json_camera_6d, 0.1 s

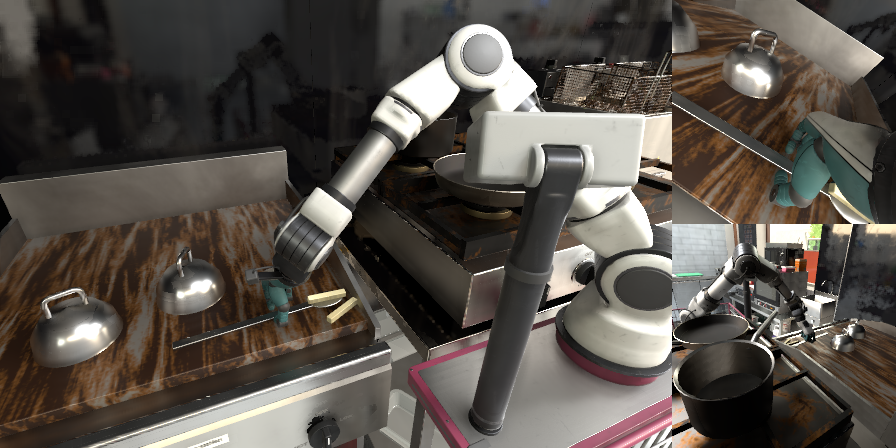R -120 185 725, -4 93 36, -43 -34 83, 16, tips 17 25 107, 17 68 108, 7 44 67, -10 42 59. Camera 497, -1 -89 -46
{"arm": {"position": [-0.120, 0.185, 0.725], "rotation": [-0.900, 0.120, -0.419, -0.434, -0.344, 0.833], "gripper": 0.016, "thumb": [0.017, 0.025, 0.107], "index": [0.017, 0.068, 0.108], "middle": [0.007, 0.044, 0.067], "ring": [-0.010, 0.042, 0.059]}}

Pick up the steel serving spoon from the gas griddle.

{"arm": {"position": [-0.120, 0.184, 0.724], "rotation": [-0.900, 0.129, -0.415, -0.433, -0.345, 0.832], "gripper": 0.015, "thumb": [0.017, 0.025, 0.107], "index": [0.017, 0.069, 0.108], "middle": [0.007, 0.043, 0.073], "ring": [-0.010, 0.040, 0.064]}}
